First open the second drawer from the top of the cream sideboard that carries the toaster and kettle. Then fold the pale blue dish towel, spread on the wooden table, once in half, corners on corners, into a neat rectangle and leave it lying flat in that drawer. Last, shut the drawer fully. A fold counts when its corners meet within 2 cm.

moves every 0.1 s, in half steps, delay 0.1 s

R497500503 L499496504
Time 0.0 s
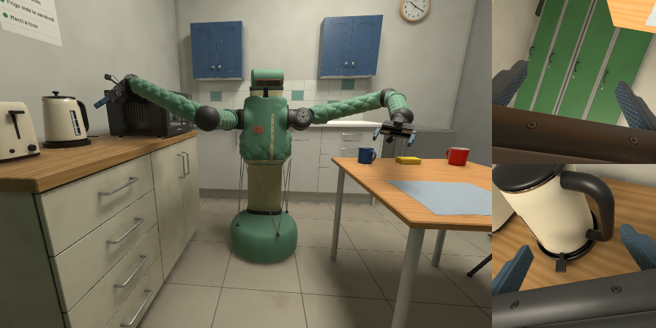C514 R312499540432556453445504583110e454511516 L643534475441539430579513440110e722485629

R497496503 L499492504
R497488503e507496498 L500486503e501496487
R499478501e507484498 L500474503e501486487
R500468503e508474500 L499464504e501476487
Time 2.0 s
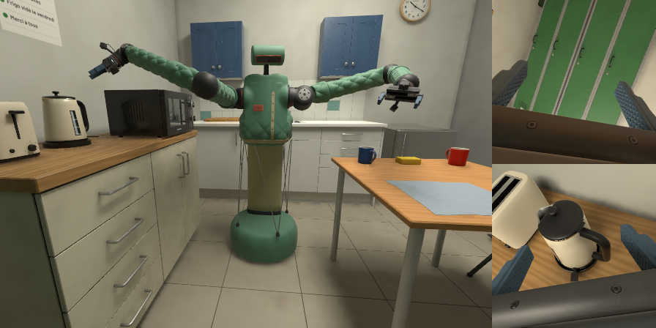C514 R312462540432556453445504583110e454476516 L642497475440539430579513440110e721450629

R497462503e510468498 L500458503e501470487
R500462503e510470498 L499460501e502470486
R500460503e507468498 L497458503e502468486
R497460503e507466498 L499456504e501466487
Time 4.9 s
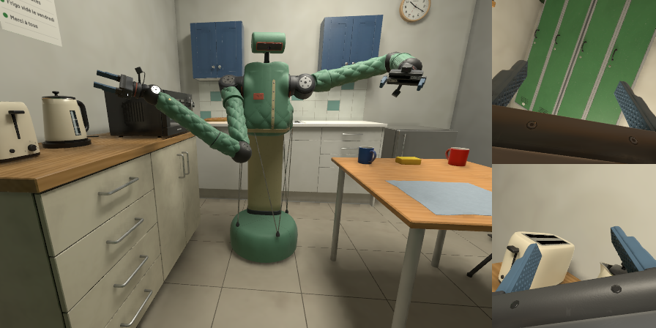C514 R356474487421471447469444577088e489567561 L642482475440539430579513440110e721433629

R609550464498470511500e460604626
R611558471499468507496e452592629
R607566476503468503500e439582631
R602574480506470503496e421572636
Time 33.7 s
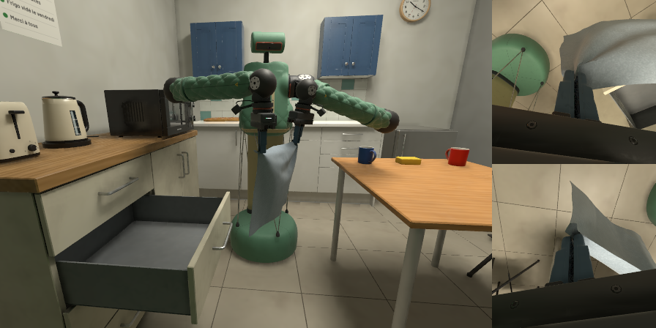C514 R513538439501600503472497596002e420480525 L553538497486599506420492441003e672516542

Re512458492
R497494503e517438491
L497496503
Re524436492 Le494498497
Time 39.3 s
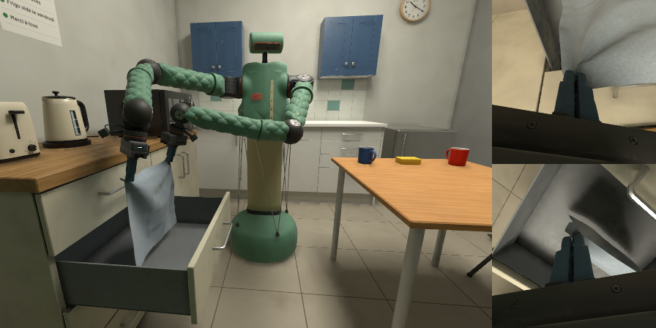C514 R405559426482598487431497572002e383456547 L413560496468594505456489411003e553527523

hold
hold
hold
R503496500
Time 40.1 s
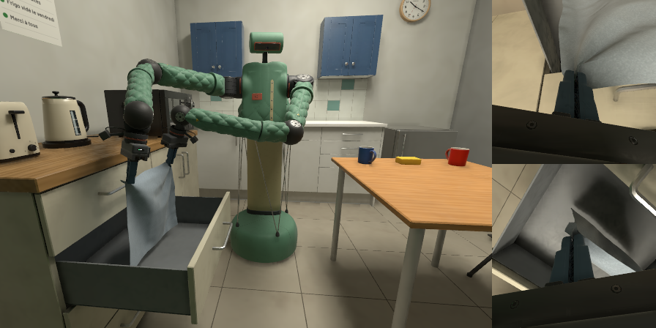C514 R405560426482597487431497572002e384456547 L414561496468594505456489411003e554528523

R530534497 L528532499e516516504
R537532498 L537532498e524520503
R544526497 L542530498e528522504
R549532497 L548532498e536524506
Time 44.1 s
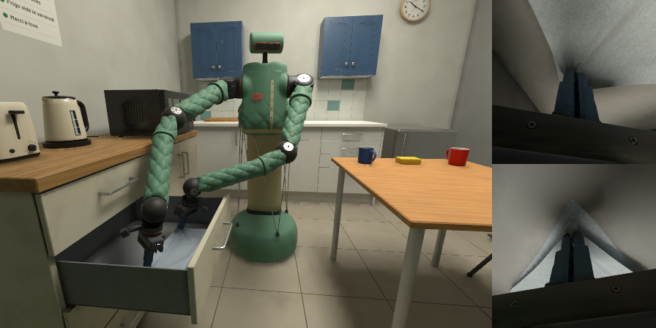C514 R410640425483598488430497572002e412512536 L421640496468594505456489411003e551556544

R499504501 L497506506
hold
hold
R503492506500500500512 L501494501500500500512
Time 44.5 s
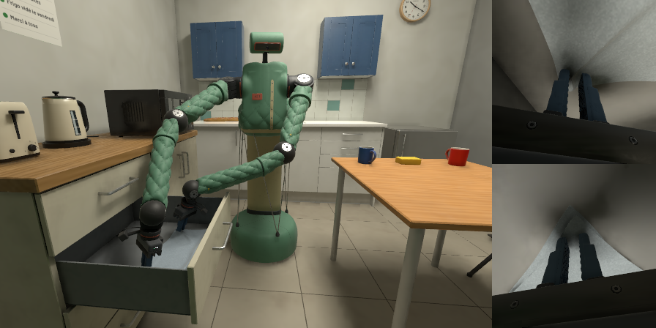C514 R409643425482598487430497572014e414514536 L420642497467594505456490411014e549556545

hold
hold
R503492503 L501492501
R503486503 L503486500
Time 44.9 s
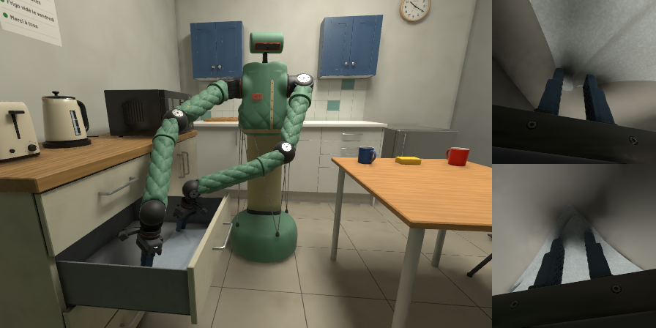C514 R409643425483598487430497572026e414514537 L420642497467594505456490411026e549556545

R504472504 L506474500
R504456504e503486494 L508460500
R507440504e493470493 L510444501e508482483
R509432505e487468499 L511434500
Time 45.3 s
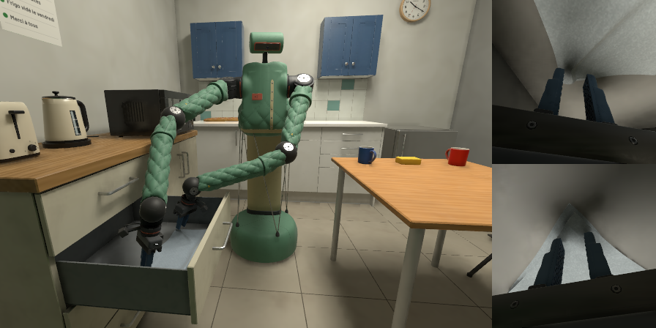C514 R409638425483598487430497572026e410509536 L421638496467594505456490411026e552556543

R507436507e489476500 L513440498
R506452505e500490497 L509454502
R503472503500500500500 L504474501
hold
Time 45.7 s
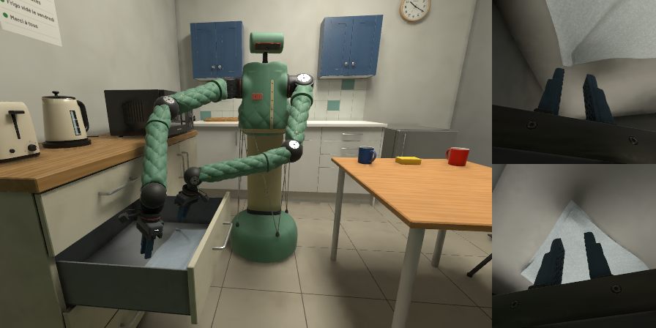C514 R410626426482598487430497572026e403498537 L423626496467594505456489411026e557553539

L501496501
hold
R502494504
hold
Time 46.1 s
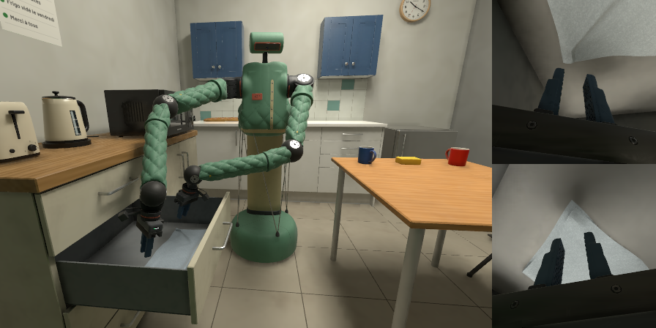C514 R410625426483598487430497572026e403497537 L423625496467594505456490411026e558553538

L503496503
L504496501
hold
hold
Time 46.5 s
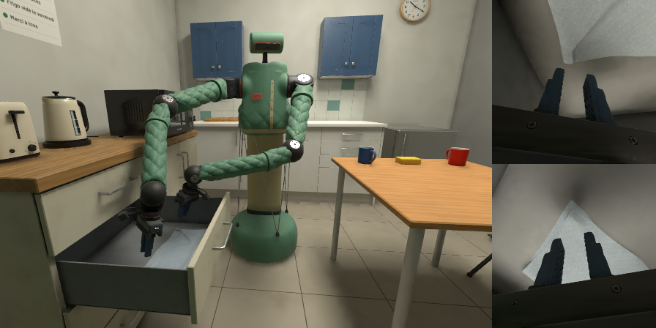C514 R410625426483598487430497572026e403497537 L423625496467594505456490411026e558553538

hold
R511476502 L511480491492504503500
R523454499 L520462478483506506496
R532432497 L533448467475508510500
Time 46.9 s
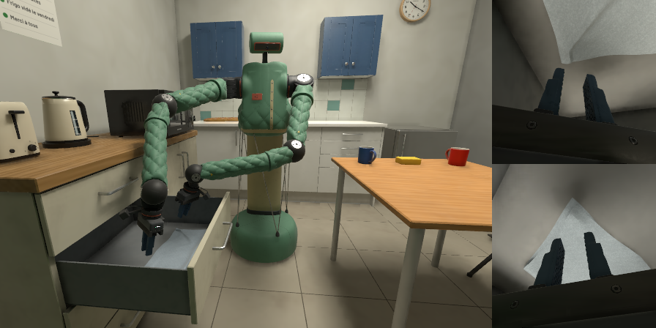C514 R412623426483598487430497572026e402496537 L425623494466594502455485412026e560553538

R540424498e509470487 L545438460469512513493
R542414498e509462487 L558432455467518516500
R545412498e508462491 L565432456465520517497
R544410497e509464490 L573434459465522517500e602482480
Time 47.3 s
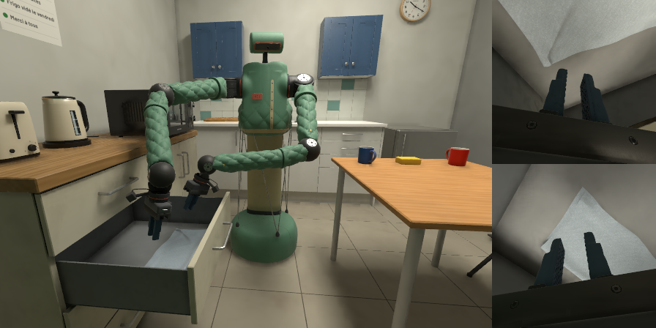C514 R420606425482598487430497572026e400484536 L435609485456588485448461424016e577550532

R545410498e512466490 L581438463465526517497e610482484
R545410498e514468488 L587446471467528518500e614486494
R544412497e515470489 L588456481470528518497e615486502
R541416497e518474489 L590468491472528518500e612484508
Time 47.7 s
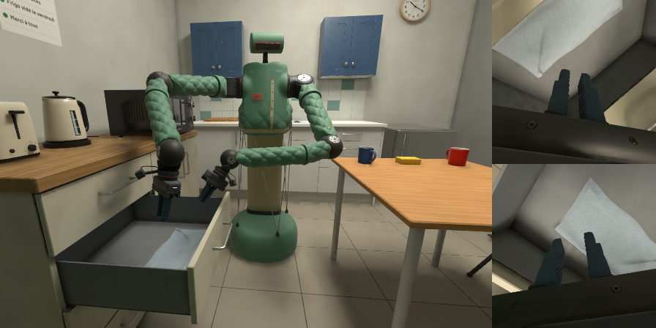C514 R430587424482598487430497572026e398472536 L453597478441576473443437448010e603546529

R538424500e519478488 L588478502475528518500e607480511
R533434500e519484488 L585490511479526516500e601478514
R525446499e519492488 L576498518484524515500e585472511
R521458498e519498488 L573510527486524515500e578466507
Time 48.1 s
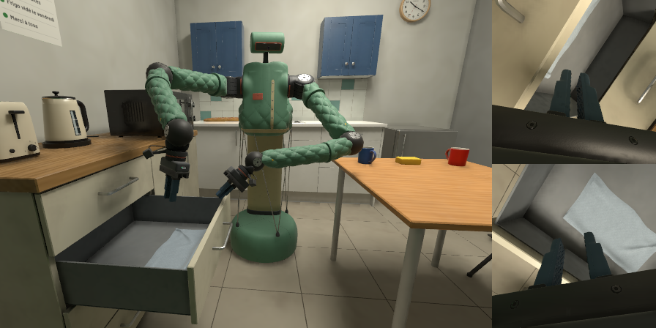C514 R438571424483598487430497572026e399461536 L473593479425561475444421475010e633541533

R518468501e519502488 L566514531489522515497e567460501
R511480502 L555522534492518512500e549460497
R504488501 L546530539495516509500
L537536542497516506500
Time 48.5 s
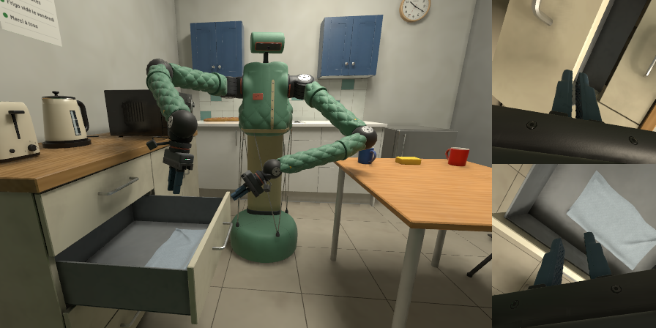C514 R441567424482598487430497572026e399459535 L485598485418554481448416487003e645536535

L530542541497514506500
L513554533499510504500e485474478
L498566523e472518496
L488558513500502500500
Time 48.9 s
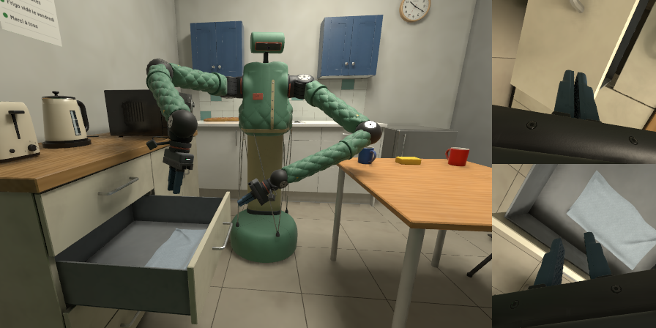C514 R441566423483598487430497572026e399459535 L490609492414550488451413493003e648530533

L488544510
L492520506
L497502506
L500494506
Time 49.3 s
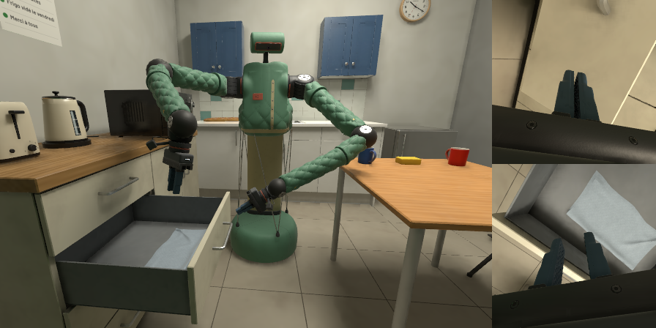C514 R440567423483598487430497572026e399459535 L488618492414550488451413493003e644535534

hold
R501496501 L497496506
L482494508e483526509
L465494509e472538512
L457498512
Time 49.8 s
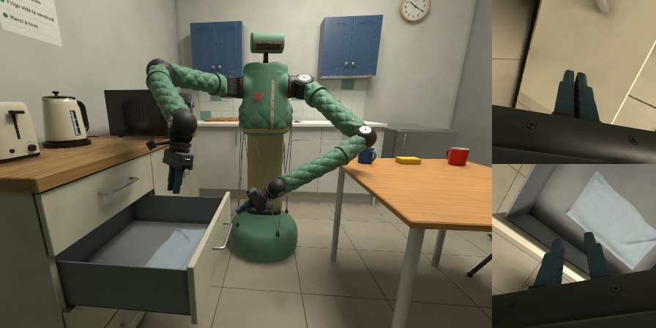C514 R440566423483598487430497572026e399459535 L487618493414550488451413493003e643536534

L452496510
L444496511
L433496511
L416498512e422534496
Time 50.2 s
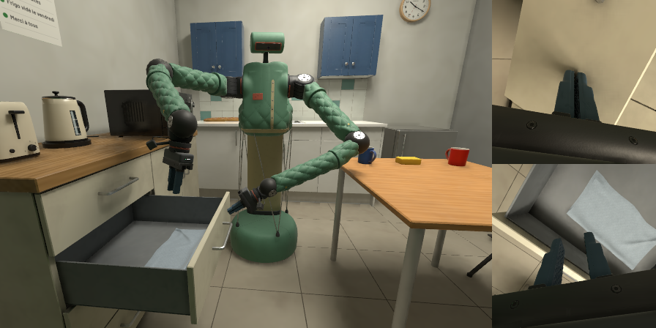C514 R441566423483598487430497572026e399459535 L477618494414550488450414493003e636543536

L407496512e413532494
L402496515e408530494
L402496515e406526495
L402496515e404518496
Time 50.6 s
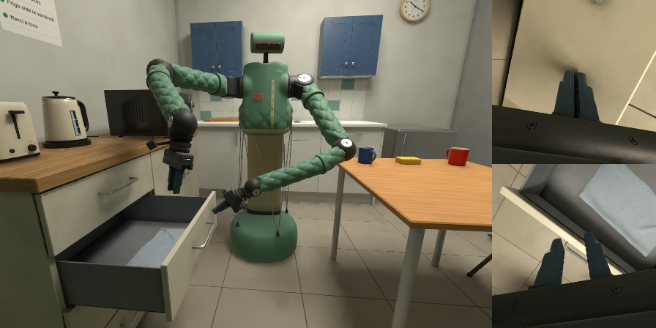C514 R440567423483598487430497572026e400459535 L458618495414550488450414493003e620552537

L403496517e402514494
R503496503 L404494515e405508494
L404494515e402504494
L404494515e399498494
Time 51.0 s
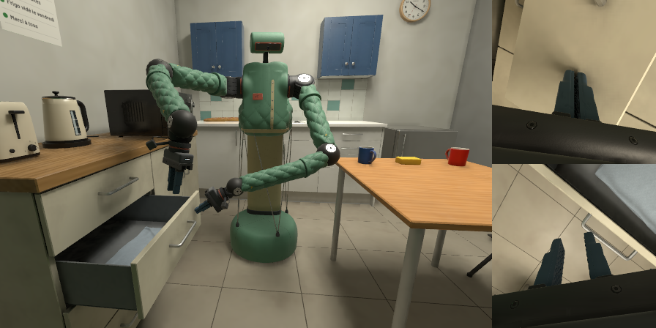C514 R440567423483598487430497572026e400459535 L437619497414550488450414493003e601558538

L403494517e398494496
L403494517e395490499
L406494517e397484500
L404494515e391480500
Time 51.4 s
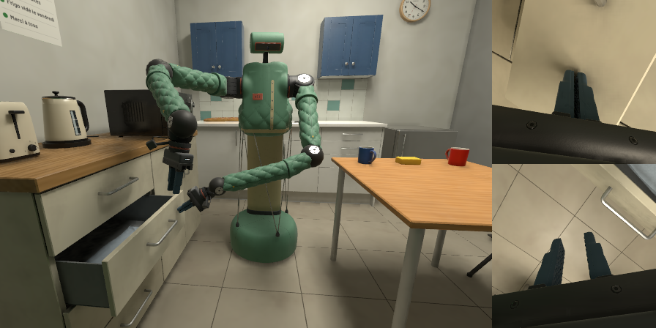C514 R440567423483598487430497572026e400459535 L414619499415550488450414493003e576559540

L404494515e390476502
L409494517e393472504
L414492516e397468506
L430492514e411470508
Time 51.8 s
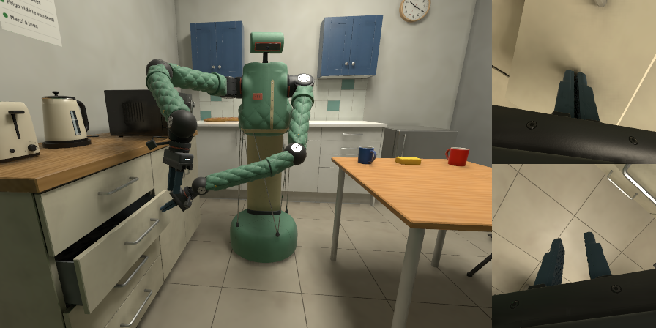C514 R440567423483598487430497572026e400459535 L396619501414550488450414493003e560557542

L447492514e428474507
L462492511
L474492511
L476490511
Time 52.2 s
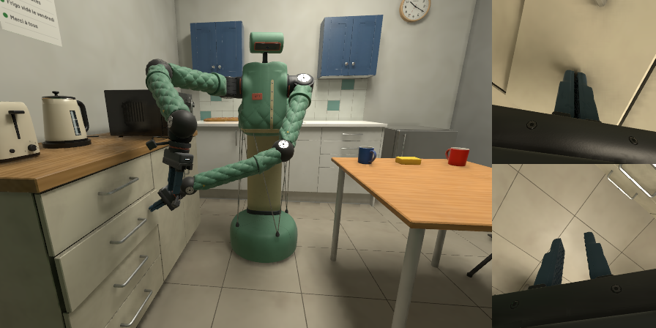C514 R440567423483598487430497572026e400458535 L383619502414550488450414493003e546553544

L479492511
L488494508
hold
hold
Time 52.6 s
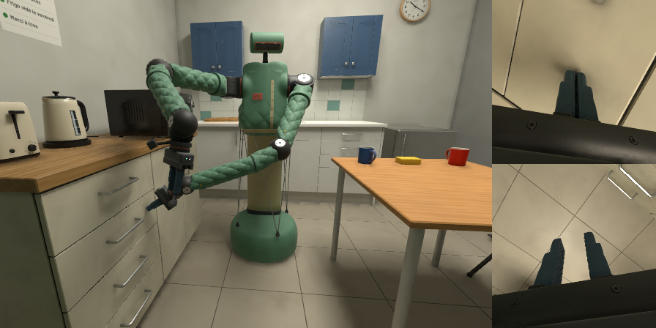C514 R441566423482598487430497571026e400459535 L380618503414550488450414493002e543552544

R500498503 L512494505
R500496503 L534492501499500501518e529504489
L566480496e566510479
L589466492500498500537e591512475
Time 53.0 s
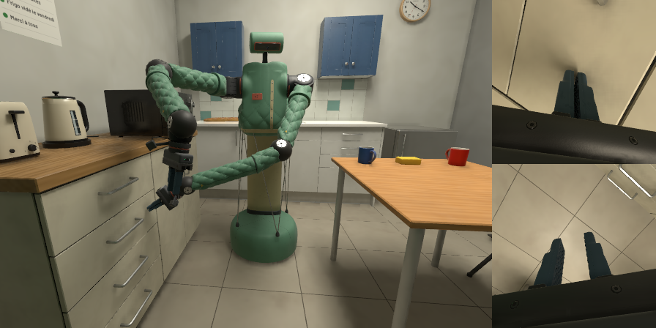C514 R440567424483598487430497572026e400459535 L384618502414550488450413494019e551554542

R506494503 L593454496e597508475
L585448499500500500520
L568456500
L545468501
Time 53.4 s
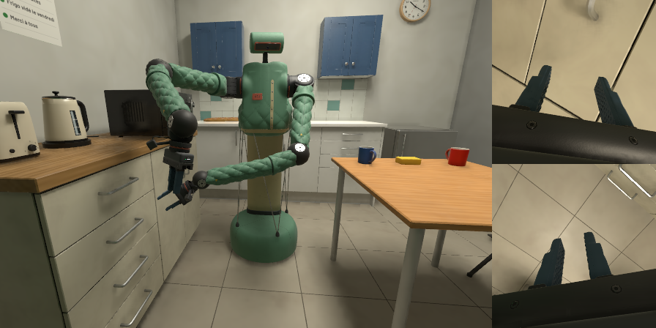C514 R441566424482598487430497572026e399458535 L403609500415550487450414493060e572558539

L527480500
R501496501
hold
hold
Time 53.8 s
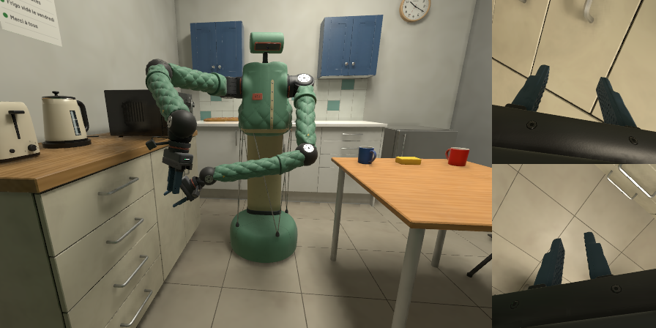C514 R440567424483598487430497572026e399459535 L408606500415550487450414493060e576557538

L502494504
R503496503
hold
hold
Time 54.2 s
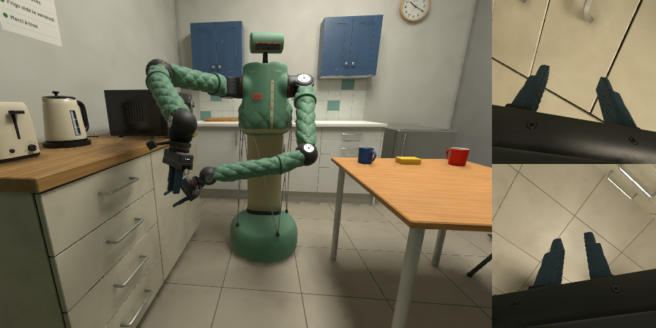C514 R440566424483598487430497572026e400459535 L408606500415550487450414493060e576557538

hold
hold
hold
hold
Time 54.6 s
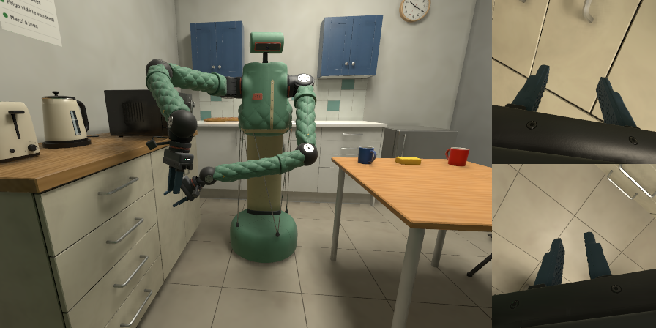C514 R440567424483598487430497572026e400459535 L408606500415550487450414493060e576557538

hold
hold
hold
hold
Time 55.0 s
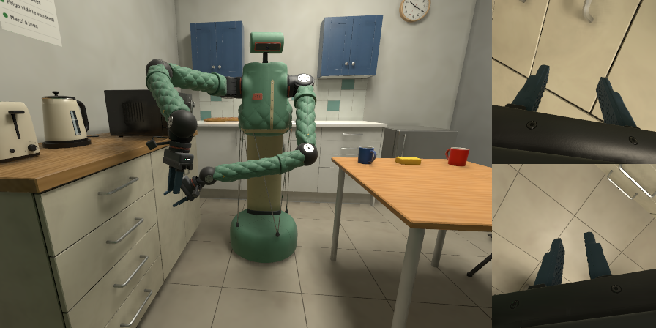C514 R440567424483598487430497572026e400459535 L408606500415550487450414493060e576557538

done
